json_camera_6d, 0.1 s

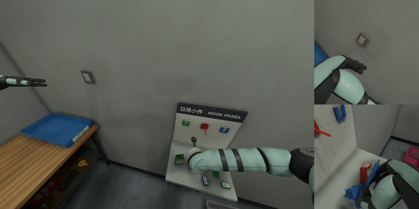R 215 282 580, -18 26 95, 93 34 8, 0, tips 15 31 90, 16 45 91, 6 37 54. L -374 -67 323, 85 -5 53, 53 20 -83, 81, tips 13 10 103, 18 -89 104, 3 -89 105. Base. Camera 751, 0 -82 -57
{"right": {"position": [0.215, 0.282, 0.580], "rotation": [0.305, -0.901, 0.310, 0.935, 0.345, 0.084], "gripper": 0.000, "thumb": [0.015, 0.031, 0.090], "index": [0.016, 0.045, 0.091], "middle": [0.006, 0.037, 0.054]}, "left": {"position": [-0.374, -0.067, 0.323], "rotation": [0.060, -0.979, -0.197, 0.529, 0.199, -0.825], "gripper": 0.081, "thumb": [0.013, 0.010, 0.103], "index": [0.018, -0.089, 0.104], "middle": [0.003, -0.089, 0.105]}, "base": [0.000, 0.000, 0.000]}

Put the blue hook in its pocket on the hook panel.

{"right": {"position": [0.241, 0.261, 0.573], "rotation": [0.538, -0.814, 0.218, 0.824, 0.562, 0.066], "gripper": 0.000, "thumb": [0.015, 0.034, 0.088], "index": [0.017, 0.042, 0.090], "middle": [0.006, 0.037, 0.054]}, "left": {"position": [-0.375, -0.067, 0.323], "rotation": [0.060, -0.979, -0.197, 0.530, 0.199, -0.825], "gripper": 0.081, "thumb": [0.013, 0.010, 0.103], "index": [0.018, -0.089, 0.104], "middle": [0.003, -0.089, 0.105]}, "base": [0.000, 0.000, 0.000]}
